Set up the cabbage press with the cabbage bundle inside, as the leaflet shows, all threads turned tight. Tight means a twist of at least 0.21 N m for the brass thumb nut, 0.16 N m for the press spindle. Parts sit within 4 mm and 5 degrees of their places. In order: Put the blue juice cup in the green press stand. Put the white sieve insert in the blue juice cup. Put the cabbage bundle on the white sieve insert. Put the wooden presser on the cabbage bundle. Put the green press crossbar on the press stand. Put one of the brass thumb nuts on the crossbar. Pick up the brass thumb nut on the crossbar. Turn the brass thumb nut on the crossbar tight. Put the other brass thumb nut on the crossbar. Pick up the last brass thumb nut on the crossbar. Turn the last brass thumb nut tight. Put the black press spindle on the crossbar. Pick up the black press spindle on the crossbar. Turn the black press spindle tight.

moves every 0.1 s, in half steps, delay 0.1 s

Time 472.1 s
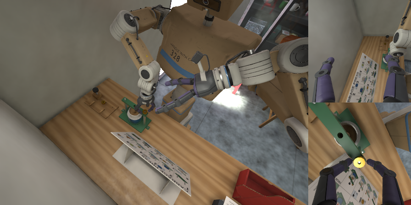C554 R503678366500600501592499540036t500473646i500526647e476573400 L516583321419558506525526593126t500575646i500426647e607570292

R501496504500378500500
R499498504500378500500e504502497
R501498504500378500500e496506501
R500498502500378498500e498504500
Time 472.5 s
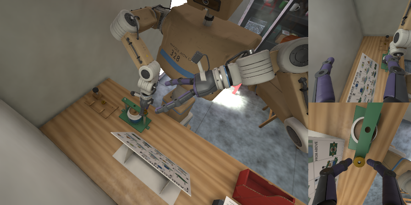C554 R502678366500600501528499596036t500473646i500526647e477573400 L516583321419558506525526593126t500575646i500426647e607570292

R498498502500380498500e500502500
R501498504500380498500
R501498504500376498500e498502500
R501496504500380500500e494508501
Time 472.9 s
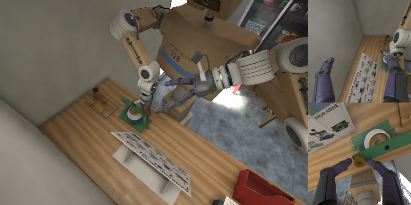C554 R502678366500600501444499583036t500473646i500526647e477573400 L516583321419558506525526593126t500575646i500426647e607570292

R501498504500378500500
R499498504500378498500e500500500
R500496502500380498500e500500500
R500498502500384498500e496506501
